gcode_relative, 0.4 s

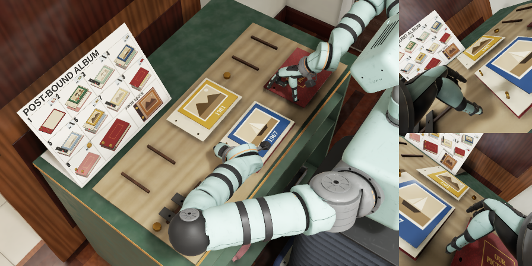R 410 -145 79, 0 25 -97, 100 1 0, 57, tips 13 -8 104, 13 87 104, 6 36 62. L 407 151 75, -1 -22 -97, -100 10 -1, 43, tips 13 -1 105, 13 -76 107, 6 -37 62. Base. Camera -5 711 1226, 38 -42 -82, -80 -60 -6

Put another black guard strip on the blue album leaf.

T1 G91 G1 X-0.2 Y0.4 Z0.1
T2 G91 G1 X-0.8 Y44.6 Z-2.3 A3.3 B-2.0 C-23.5 S27.3
T2 M100 (thumb) 0.6 -11.7 -0.8
T2 M100 (index) 0.5 10.8 -0.3
